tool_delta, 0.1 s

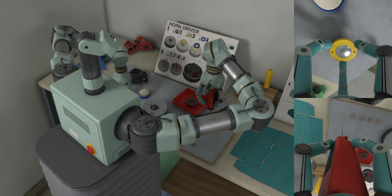R 213 933 1073, -1 100 -1, -57 0 82, 41, tips 0 -28 144, 26 13 145, -25 13 145. L -176 1139 1393, 0 100 0, 50 0 -87, 53, tips 0 35 146, 29 -17 146, -30 -18 146. Base. Camera 1986, -3 64 76, 100 5 0

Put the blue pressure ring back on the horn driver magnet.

R500500499500500500485t500524489i467482479m534483479 L501502494500500497485t500490497i488507496m512507496 B500500500
